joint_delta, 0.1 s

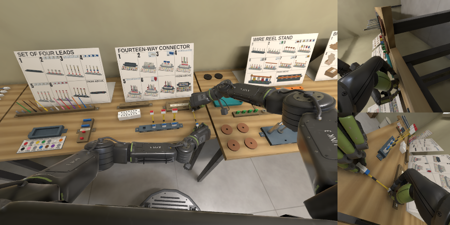R joints 77 25 -113 53 -30 42 72, 586 -112 818, 25 11 -96, -12 99 8, 0, tips 16 37 123, 17 54 124, 6 44 67, -10 42 59, -21 41 53. L joints 40 8 -91 87 -28 -48 12, 466 -132 812, 87 8 -49, -11 99 -3, 1, tips 16 -35 124, 16 -58 125, 7 -45 63, -10 -43 56, -22 -42 51. Torso joints 460. Base. Head 3 53. Camera 98 2 1421, 60 3 -80, 5 -100 0

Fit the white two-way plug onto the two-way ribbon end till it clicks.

R500500500501499499499510t499491501i498511502m500499505r499499505l501498503 L500500500501500499500499t501487496i502514495m500500501r500500500l501501501 B500500500
